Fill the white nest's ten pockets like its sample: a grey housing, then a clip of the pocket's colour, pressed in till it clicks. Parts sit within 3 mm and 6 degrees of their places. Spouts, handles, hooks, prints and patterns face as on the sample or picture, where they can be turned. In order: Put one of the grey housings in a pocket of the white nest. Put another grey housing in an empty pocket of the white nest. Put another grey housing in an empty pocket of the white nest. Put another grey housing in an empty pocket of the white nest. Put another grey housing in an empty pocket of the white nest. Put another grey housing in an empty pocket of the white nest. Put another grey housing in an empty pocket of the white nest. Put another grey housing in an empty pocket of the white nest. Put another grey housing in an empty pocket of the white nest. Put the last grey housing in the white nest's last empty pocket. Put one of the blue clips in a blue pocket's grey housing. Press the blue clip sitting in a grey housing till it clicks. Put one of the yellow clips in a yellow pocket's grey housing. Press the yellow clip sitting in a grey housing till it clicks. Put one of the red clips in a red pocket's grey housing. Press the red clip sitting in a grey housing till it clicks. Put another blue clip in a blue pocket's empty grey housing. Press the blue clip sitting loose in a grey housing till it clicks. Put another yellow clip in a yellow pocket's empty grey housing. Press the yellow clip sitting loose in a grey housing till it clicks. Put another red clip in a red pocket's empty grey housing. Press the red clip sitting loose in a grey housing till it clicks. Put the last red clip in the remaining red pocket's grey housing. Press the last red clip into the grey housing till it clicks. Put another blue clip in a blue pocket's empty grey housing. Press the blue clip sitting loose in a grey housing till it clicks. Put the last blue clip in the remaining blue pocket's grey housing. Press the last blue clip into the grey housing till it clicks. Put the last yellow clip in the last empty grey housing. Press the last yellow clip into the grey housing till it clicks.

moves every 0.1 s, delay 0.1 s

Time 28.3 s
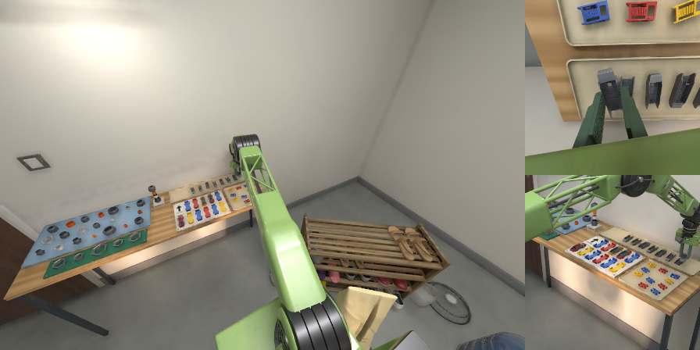C538 R448722531500600501435501424025e480599436

R476500449499454500500
R476499449499453500500
R475499450499453500500
R475500449500454499500
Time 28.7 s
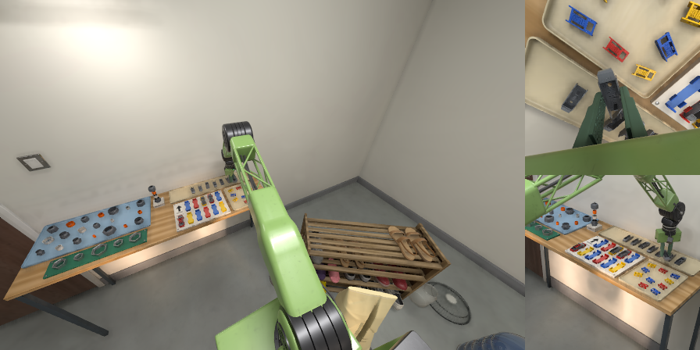C538 R438722509500600501498501400025e472582428

R475500449500454499500
R476500449499453500500
R476500449499453500500
R476500449500453500500
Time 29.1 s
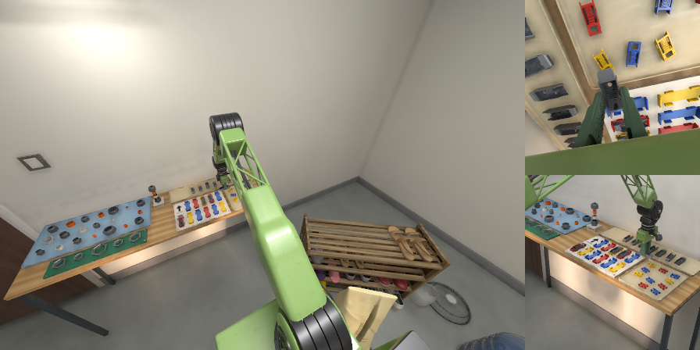C538 R430722489500600501555501417025e465573421

R475499449500454499500
R475500450500454499500
R475501449499453500500
R475500448499452500500
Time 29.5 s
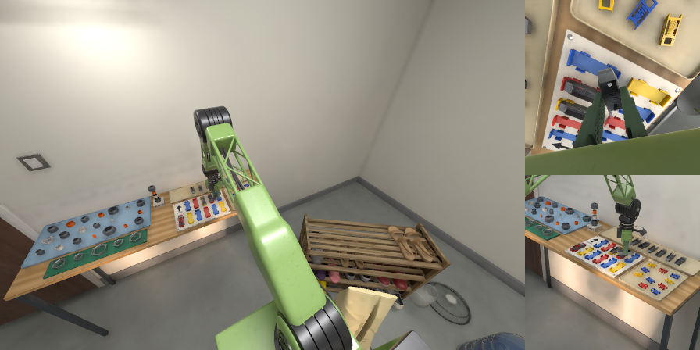C538 R418722465500600501598500479025e453563409

R476502450500454500500
R478505455500458500500
R483508465499467500500
R490510479499481500500
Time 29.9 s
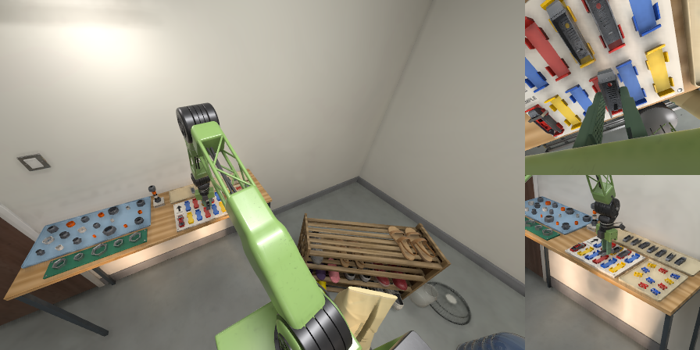C538 R409724446500600501592500539025e443559400

R496510490500491500500
R498507497500497500500
R499504500
hold
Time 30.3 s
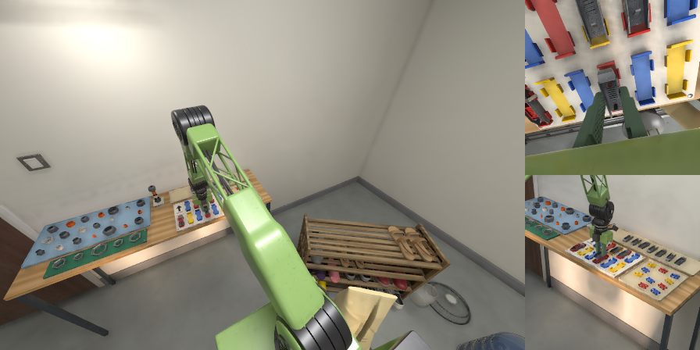C538 R408727443500600500589500546025e441561400

hold
hold
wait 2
R501502500
R501505499
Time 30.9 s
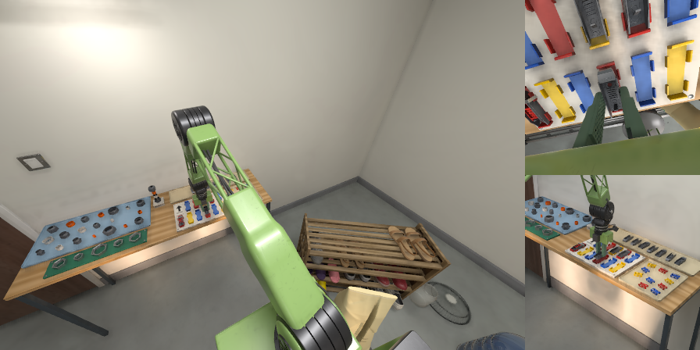C538 R408727443500600500589500546025e441562400

R501508499
R500509500500499500500
R500509500
R501508500
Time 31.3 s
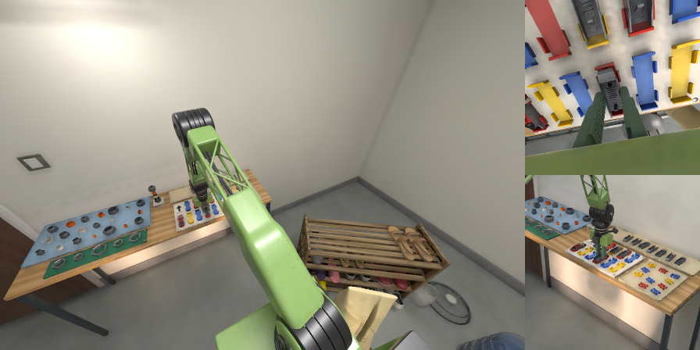C538 R409731443500600500589500546025e440564401

R501505500
R500502500500500500511
hold
hold
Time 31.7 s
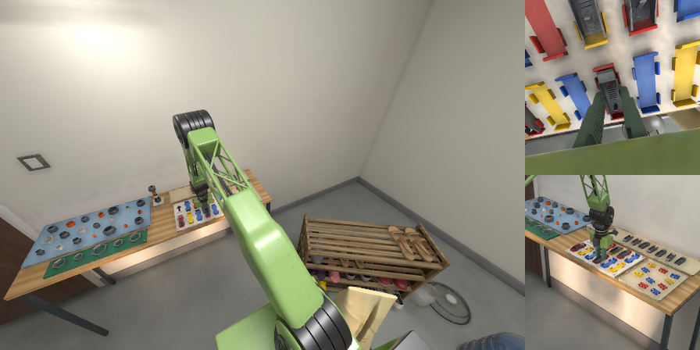C538 R409732443500600500589500546033e440565402

hold
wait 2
R500496500
R501490501500501500500
R502482504500504500500
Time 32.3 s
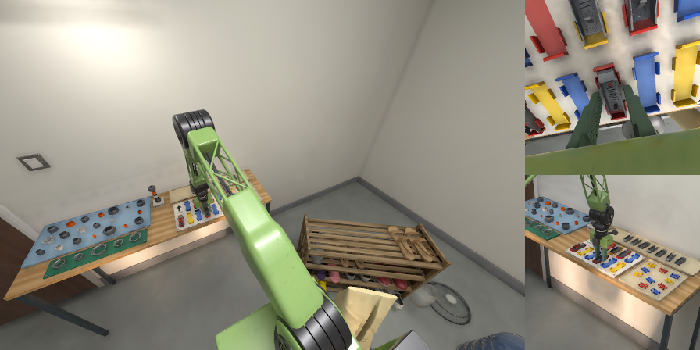C538 R409731443500600500589500546036e441564401

R504477509500509500506
R508482522500521500500
R512490534500533500500
R516498543499541500500
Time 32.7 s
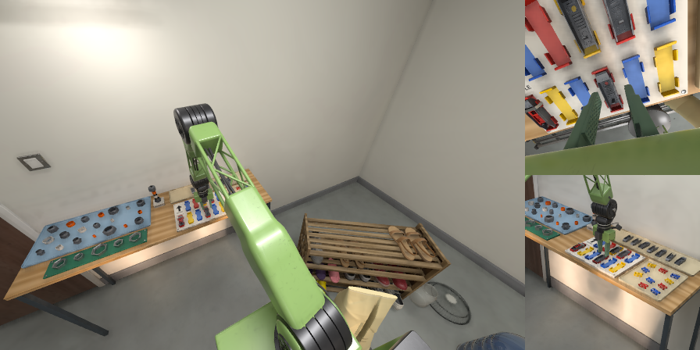C538 R411723450500600500597500525042e446561403

R517499547500545500500
R518499548500546500500
R517501547500546500500
R518501548500547500500
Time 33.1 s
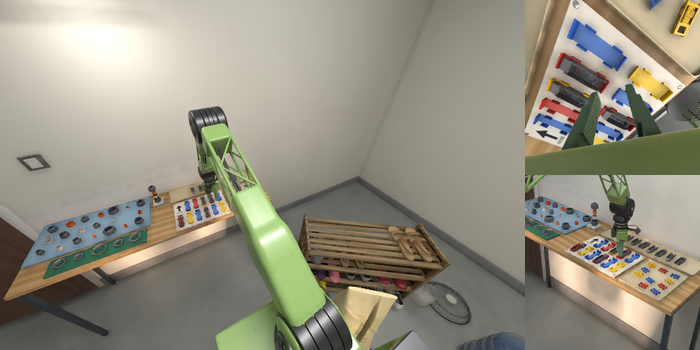C538 R417723467500600500595500469042e452565410

R517500548501547500500
R518500548501546500500
R517500547501546500500
R518500547500547500500
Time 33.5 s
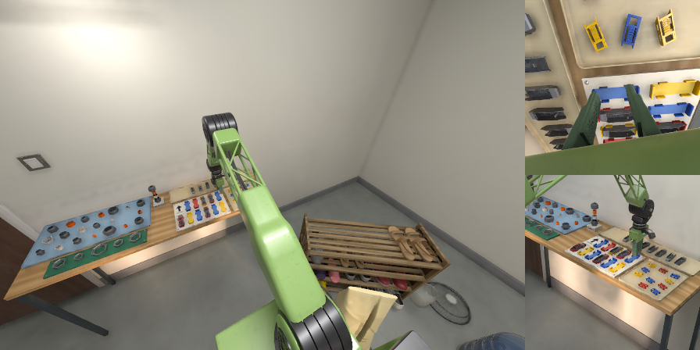C538 R424723487500600500554500416042e460574419

R518500548500547500500
R517500548501546500500
R517500546501545500500
R516501545500545500500
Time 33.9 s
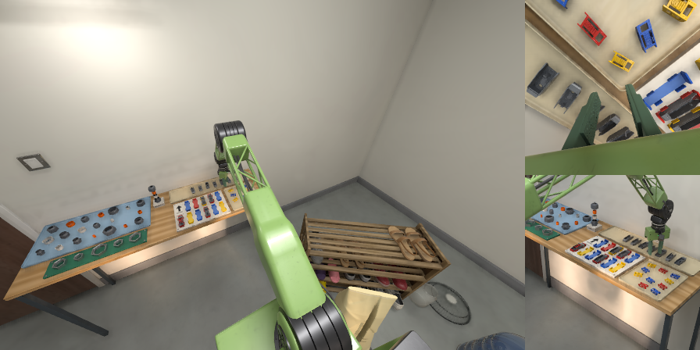C538 R432723510500600500480500402042e469588429

R517501546500544500500
R517502545501543500500
R515504541501541500500
R513507536501535500500
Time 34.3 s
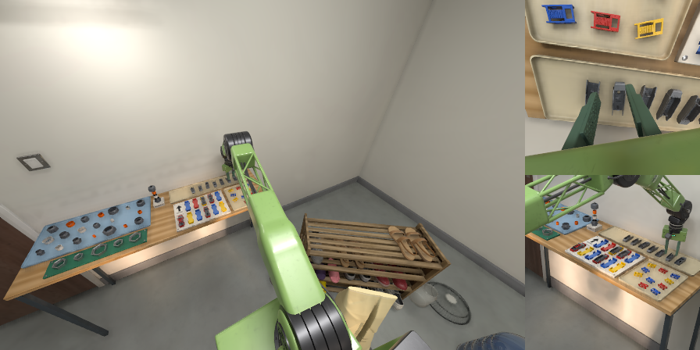C538 R439723529500600500425500434042e475606436

R508511524501523501500
R504511511501512501500
R501507504
R500505501
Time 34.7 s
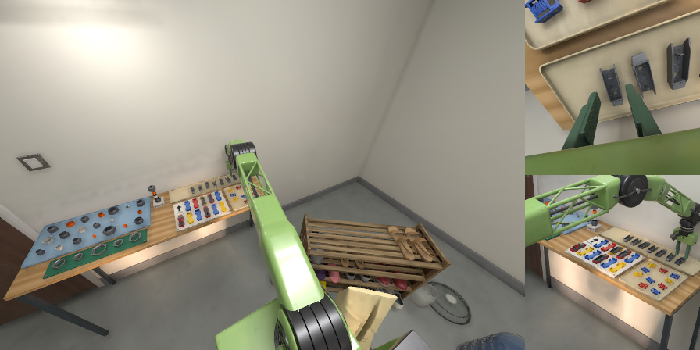C538 R442727538500600500409500459042e477616439

R500503500
hold
hold
R500502500
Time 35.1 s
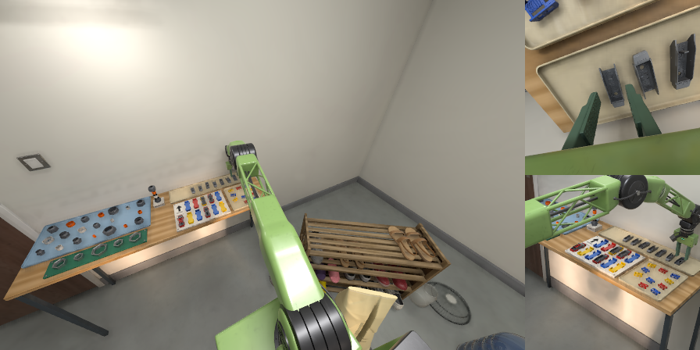C538 R442728538500600500409500459042e477617439

R500505499500499499500
R499512499500498499500
R499515499500498500500
R500513500
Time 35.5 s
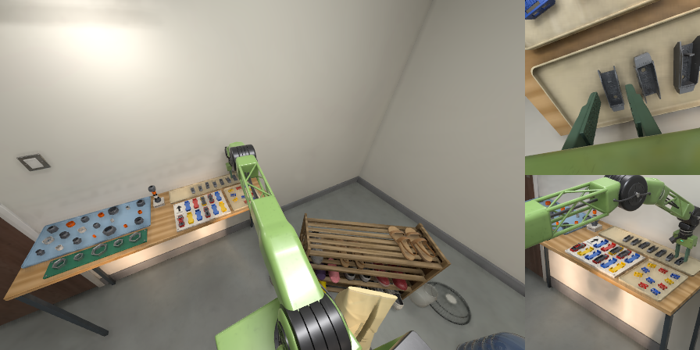C538 R442732538500600500410500457042e477620439

R500507500500500500479
R499504500
R499502501
hold
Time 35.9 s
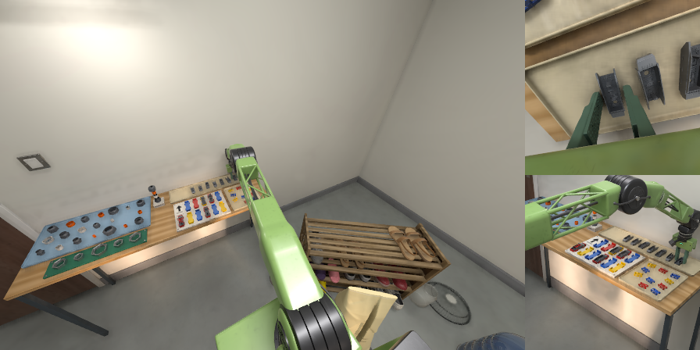C538 R442734538500600500410500457029e477622439

hold
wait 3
R500495500
R500489499
R499480497
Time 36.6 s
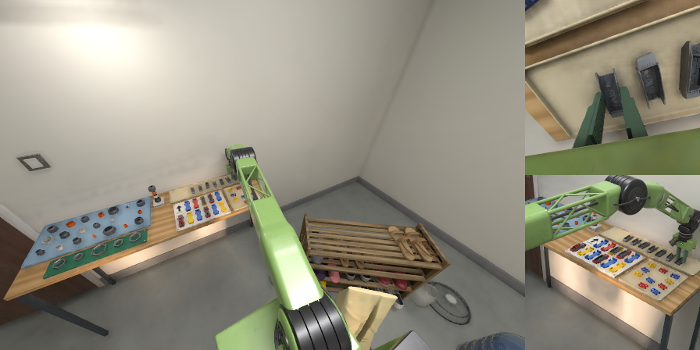C538 R441733538500600500410500457025e477620439

R496474492
R491476478500499500500
R485485464
R480493453499499500500
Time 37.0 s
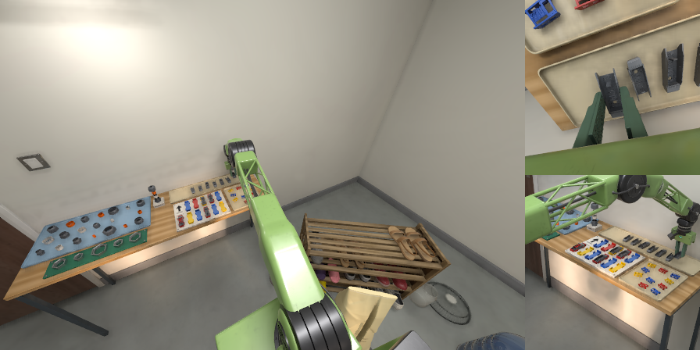C538 R440725534500600501410500457025e475609437

R478498447499499500500
R478499444
R477499444
R477500445499499500500
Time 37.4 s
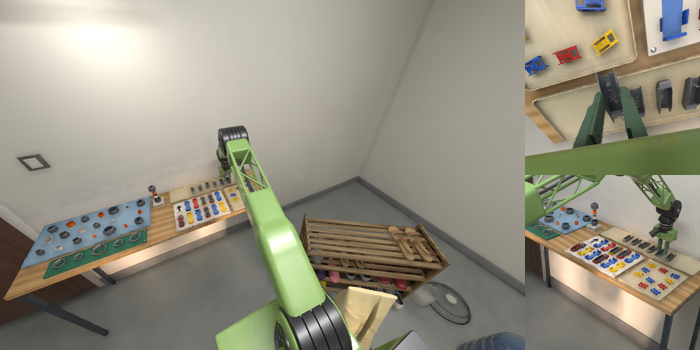C538 R430723509500600501410500456025e466584426

R477501446
R479502450499499500500
R482505457
R489507472
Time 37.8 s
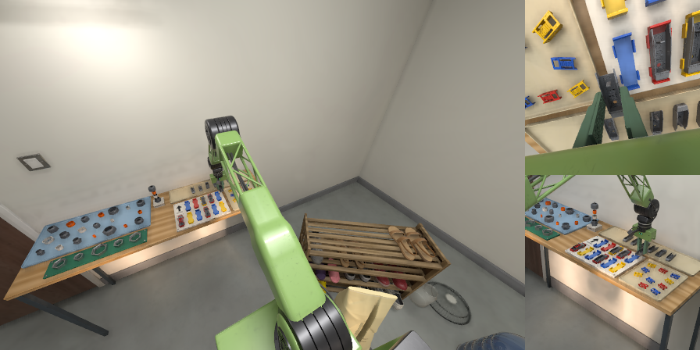C538 R421724487500600500411500454025e457574418

R495508486
R498507496
R499505499
hold
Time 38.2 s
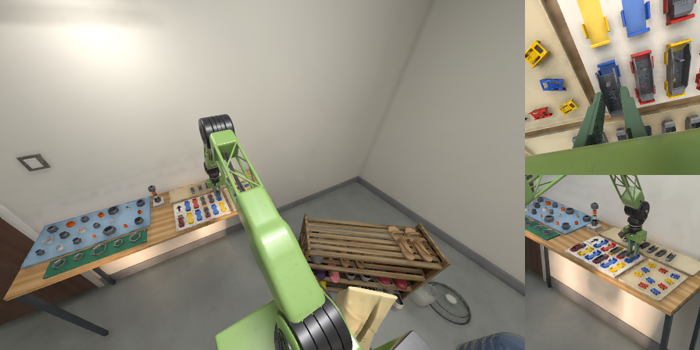C538 R419727481500600500411500454025e456575417

hold
hold
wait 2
R499503500500499500500
R499506499
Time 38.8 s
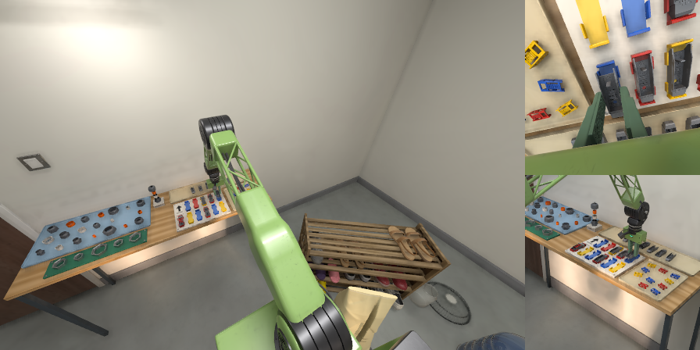C538 R419727481500600500411500454025e455575417

R499509499
R500509500
R500508501
R501507500
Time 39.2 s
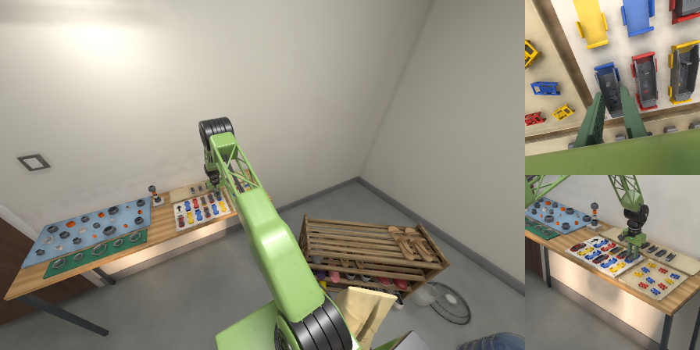C538 R419731481500600500411500454025e455578418

R501505500
R500503500500500500511
R500501500
R500500500
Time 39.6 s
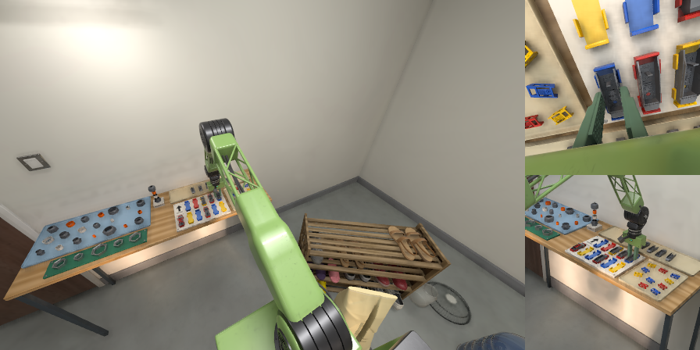C538 R419732481500600500411500454029e455579418

hold
hold
hold
R500496500
R500490501
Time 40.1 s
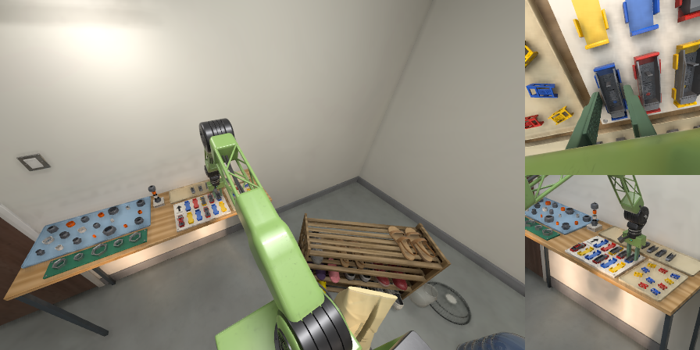C538 R419732481500600500411500454036e455578418

R501483505
R503480511500499500506
R506485526500498500500
R509493542500497500500
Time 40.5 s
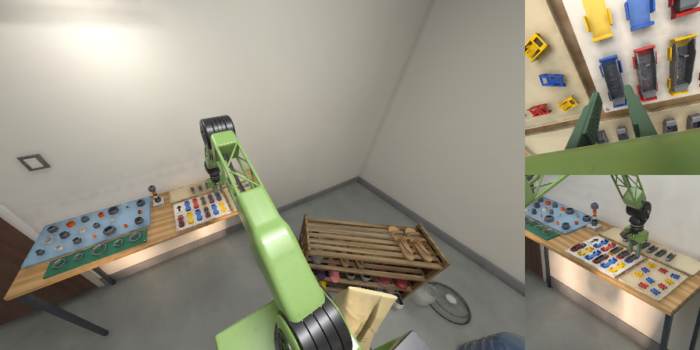C538 R420725487500600500412500452042e457576419

R512500553500497500500
R513500557501497500500
R513499559501497500500
R513501559500497500500
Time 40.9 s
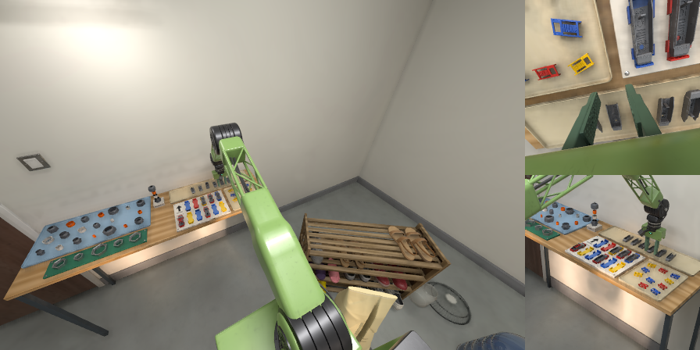C538 R424724507500600500414500449042e462586425

R512504554500497500500
R511505546501497500500
R507507530
R504509516
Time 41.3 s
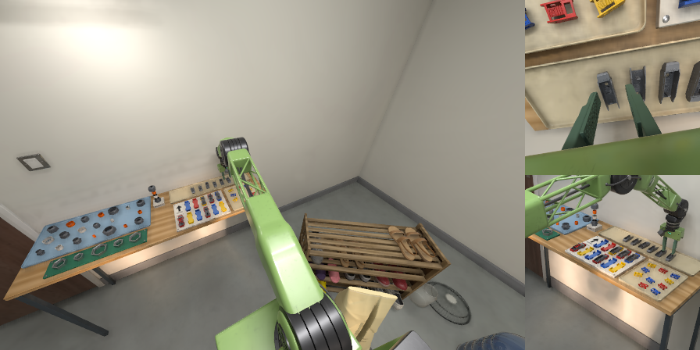C538 R429726529500600500416500445042e469610434

R501506506
R499504502
R499501500
hold
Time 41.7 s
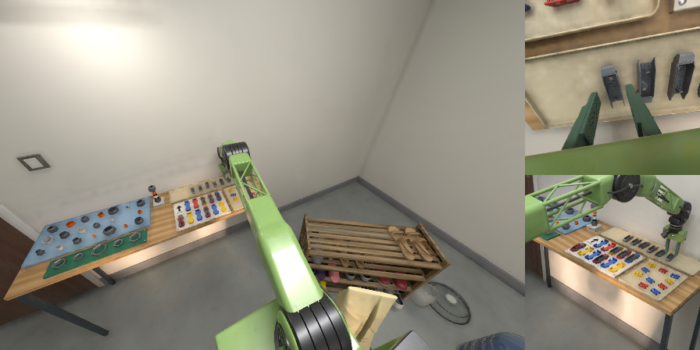C538 R429728531500600500416500445042e469613435

hold
hold
R500502500
R500505500
R500511499
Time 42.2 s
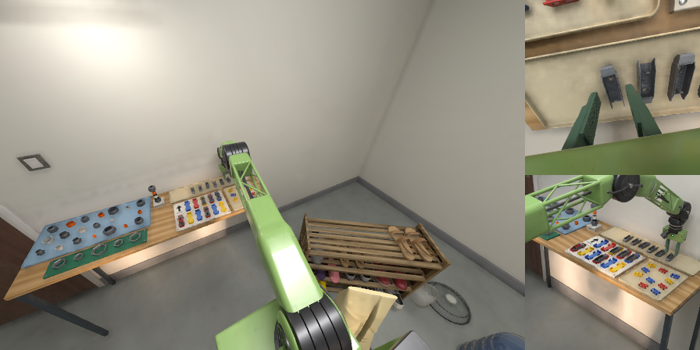C538 R429729531500600500416500445042e469614435

R500515499
R500514500
R500509500500500500479
R500503500
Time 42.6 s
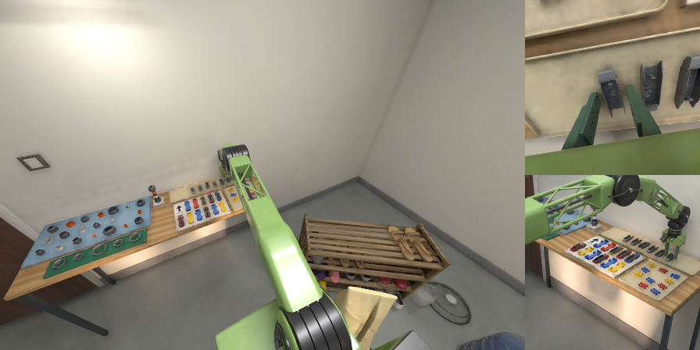C538 R429734531500600500416500445039e469618435

R499500501
hold
hold
hold
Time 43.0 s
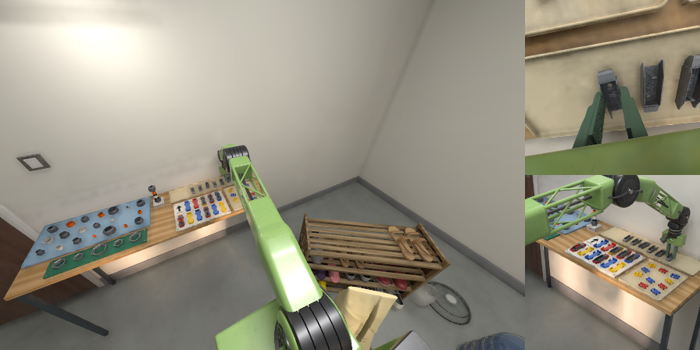C538 R429734531500600500416500445025e468618436

R500495500500500500496
R500489499500499500500
R498478497500496500500
R495472493500491500500
R488476483500478500500
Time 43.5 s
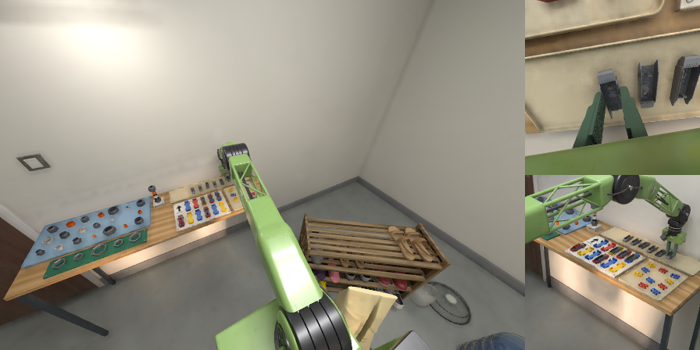C538 R428728530500600500419500442025e468610434

R481485473500465500500
R477494467499458500500
R476498465499456499500
R476500465500456500500
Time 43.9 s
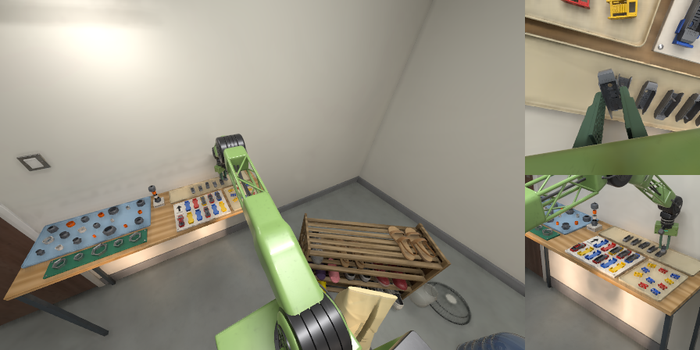C538 R421722518500600500458500409025e462597428

R475500465500455500500
R476499466500455500500
R476500466500455500500
R476500465500455500500
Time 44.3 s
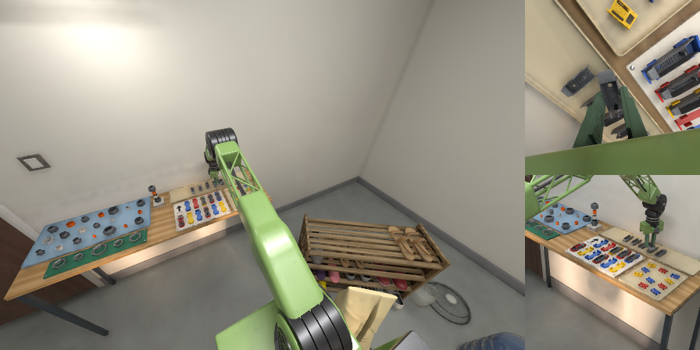C538 R411722503500600500523501403025e454588421

R476500464500454499500
R475500464500454499500
R475500464499454500500
R475500464499453500500
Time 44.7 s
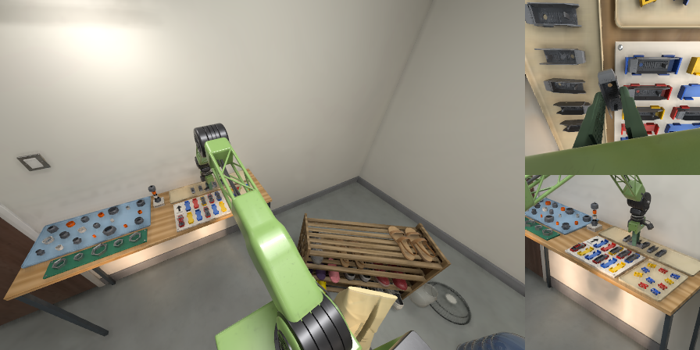C538 R402722490500600501573500432025e448583416

R474500464500453500500
R474499464500453500500
R475501465500454500500
R477504467500456500500
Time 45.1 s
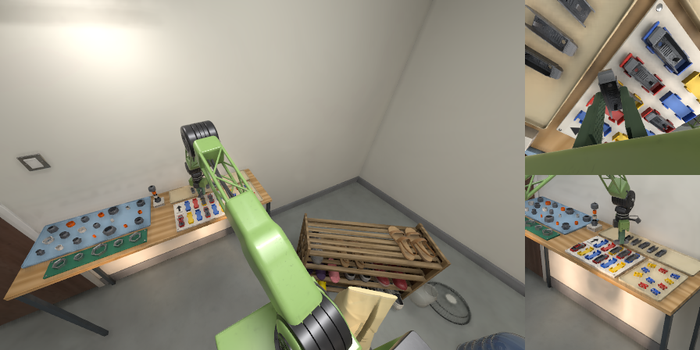C538 R390722473500600500600500503025e437577406

R481506473500465500500
R489509483500479500500
R495509492499490500500
R498506498
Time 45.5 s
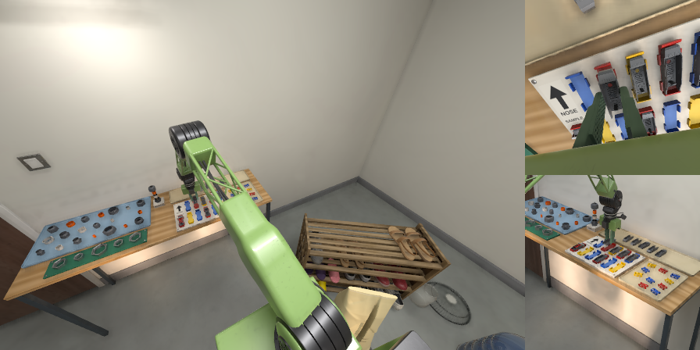C538 R384725463500600501590500543025e433576402

R500503500
hold
hold
hold
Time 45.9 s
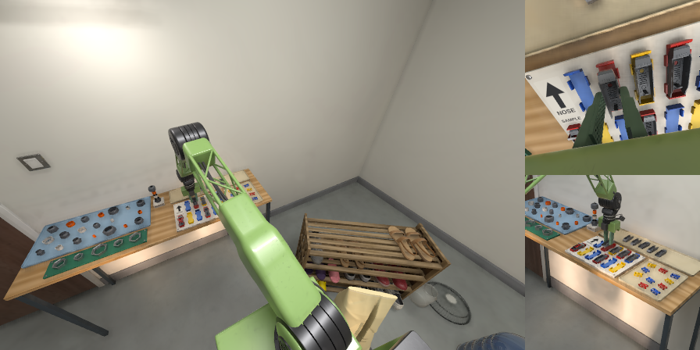C538 R383727462500600500589500546025e432578402

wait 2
R499503501
R499506501500499500500
R500509501
R501510500
R501510500
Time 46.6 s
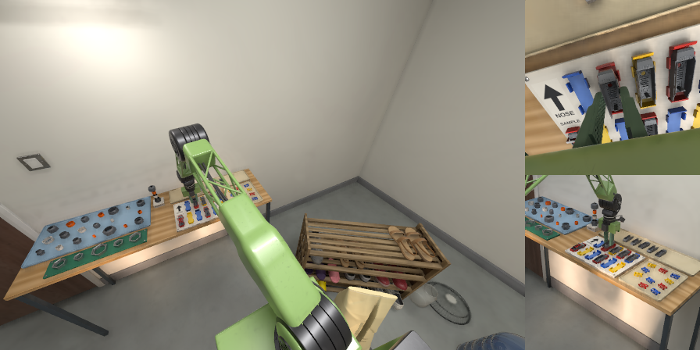C538 R383729463500600500588500547025e432580403

R500508500
R500504500
R500502500501500500511
hold
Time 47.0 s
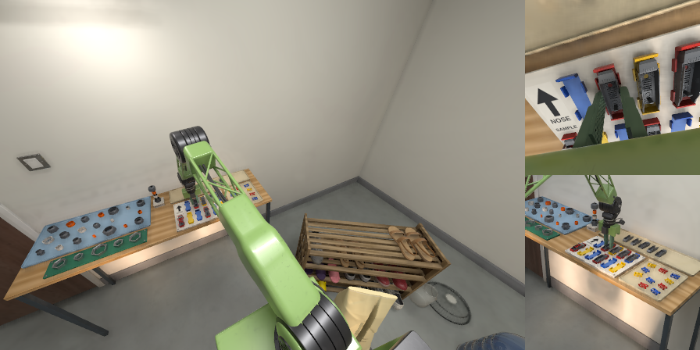C538 R383732463500600500588500547025e431582403

R500500500500500500500
hold
hold
hold
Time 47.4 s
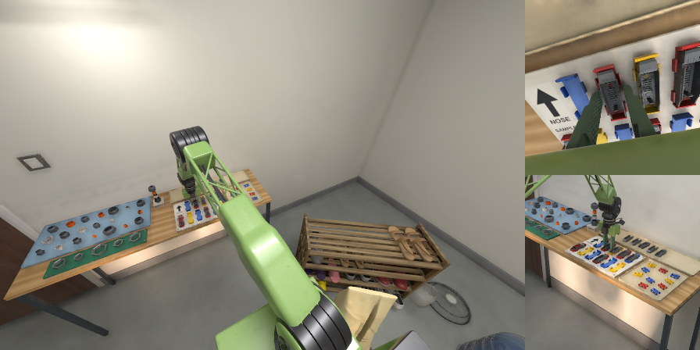C538 R383732463500600500588500547036e431582403

R500495500
R501489500500501500500
R502481503500505500500
R505479508500512500506
R510485518500526500500
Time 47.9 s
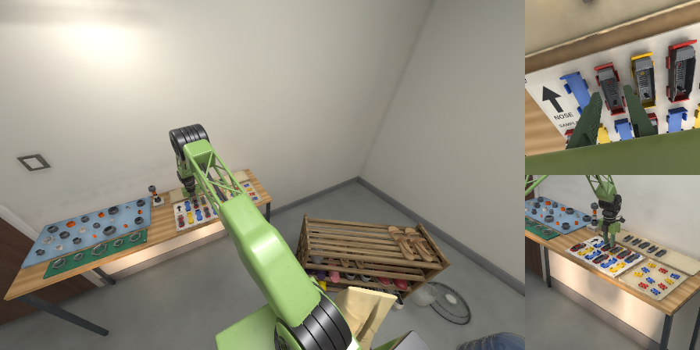C538 R384727464500600500591500542036e433577403

R515494526500539500500
R517499530499545500500
R517500531500546500500
R517500531500546500500
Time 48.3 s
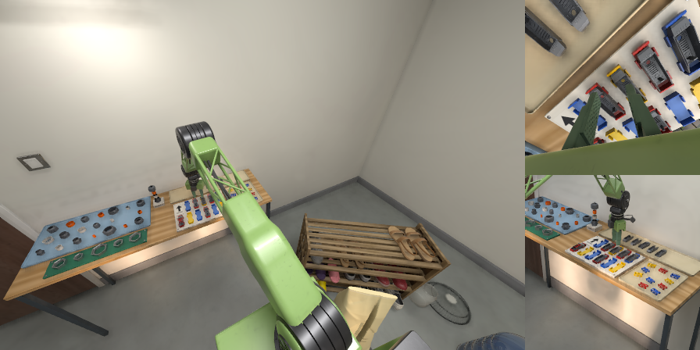C538 R390724475500600500599500487042e439580409

R517501531500545500500
R518500531500545500500
R517500530501546500500
R517501530500546500500
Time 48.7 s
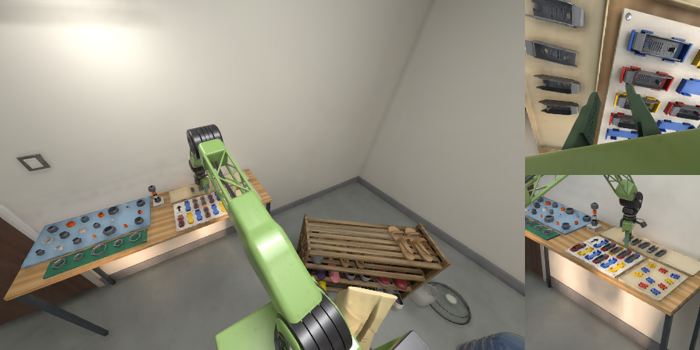C538 R397724488500600500569500428042e445586415

R517500530500546500500
R518500531500546500500
R517500530501545500500
R517501530501545500500
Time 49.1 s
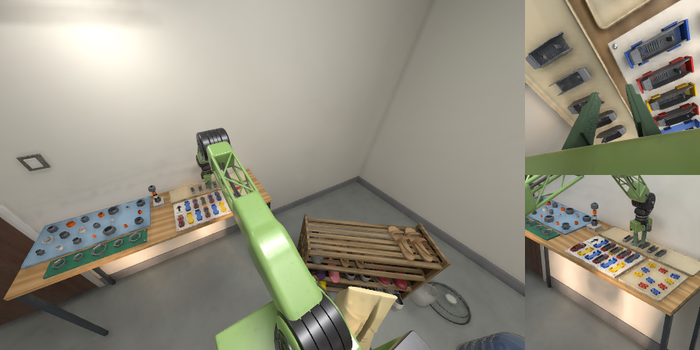C538 R404724501500600500509500400042e451593421

R517500530500545500500
R517500530500545500500
R517501529500544500500
R516502529501543500500
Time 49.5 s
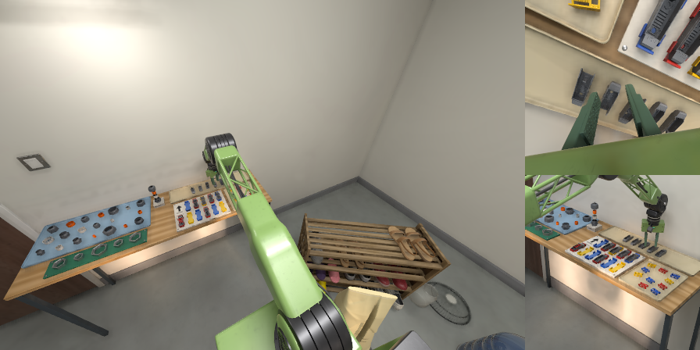C538 R411724514500600500445500416042e457601427

R515505527501540500500
R511509519500529501500
R506509510500516501500
R501507504500506500500
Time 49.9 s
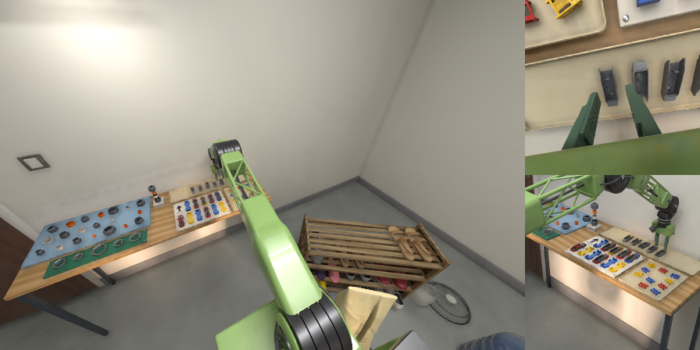C538 R416726523500600500412500453042e461610431

R500505501
hold
hold
hold
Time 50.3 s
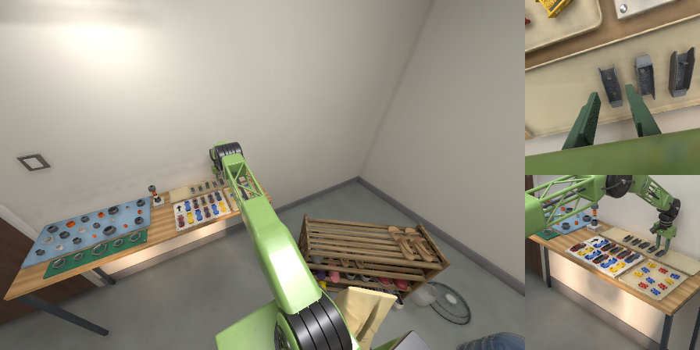C538 R417728524500600500411500455042e461612431

hold
R500502499
R500506499
R501512500
R501515500
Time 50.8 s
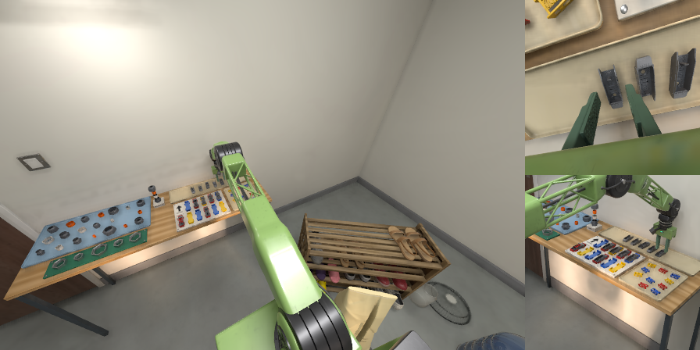C538 R417730524500600500411500455042e461614431

R500513500
R500508500501500500479
R500504500
R500501501500500500500
